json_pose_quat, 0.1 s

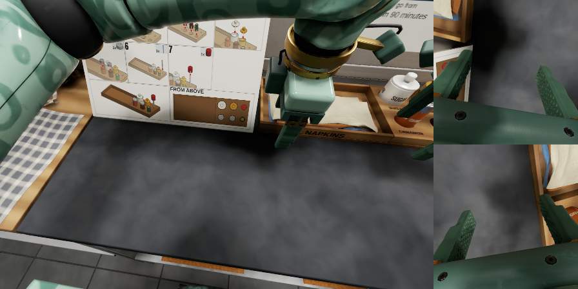R 473 -294 123, 14 1 -99, 99 -1 14, 76. L 454 -68 134, 12 -1 -99, -99 1 -12, 75. Base. Head 8 54. Camera 211 10 384, 58 9 -81, 15 -99 0
{"right": {"position": [0.473, -0.294, 0.123], "rotation": [0.045, 0.708, 0.703, 0.052], "gripper": 0.076}, "left": {"position": [0.454, -0.068, 0.134], "rotation": [0.040, -0.703, 0.708, -0.044], "gripper": 0.075}, "base": [0.000, 0.000, 0.000], "head": [0.148, 0.949]}

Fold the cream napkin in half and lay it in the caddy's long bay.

{"right": {"position": [0.444, -0.304, 0.126], "rotation": [0.028, 0.709, 0.704, 0.037], "gripper": 0.081}, "left": {"position": [0.434, -0.027, 0.137], "rotation": [0.028, -0.704, 0.709, -0.030], "gripper": 0.080}}
